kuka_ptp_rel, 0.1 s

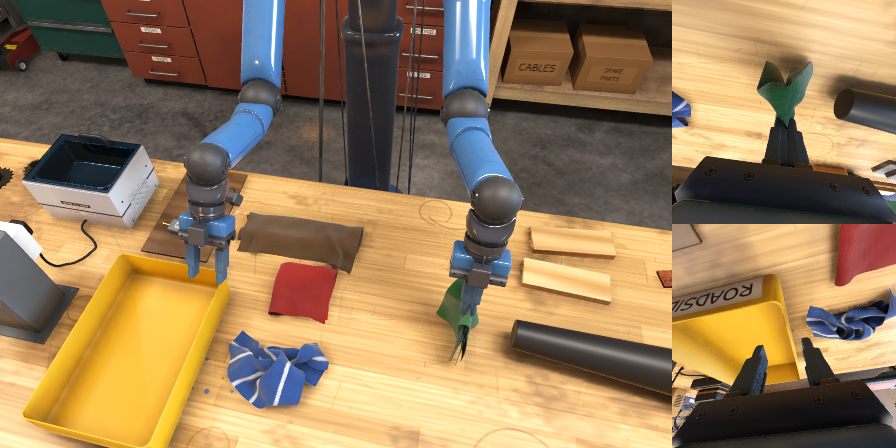R joints 0 32 82 -3 -84 5, 721 -232 1015, 50 -6 -87, 10 100 -1, 48. L joints 6 40 71 4 -91 -11, 724 271 1013, 34 -4 -94, 9 100 -1, 4. Torso joints 739. Camera 1181 131 1799, -61 -13 -78, -16 99 -4

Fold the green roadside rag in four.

R: PTP_REL {A1 -0.05, A2 0.05, A3 -0.08, A4 -0.03, A5 0.00, A6 0.04}
L: PTP_REL {A1 0.01, A2 0.08, A3 -0.23, A4 0.00, A5 0.11, A6 -0.01}
L: GRIP(1.5)
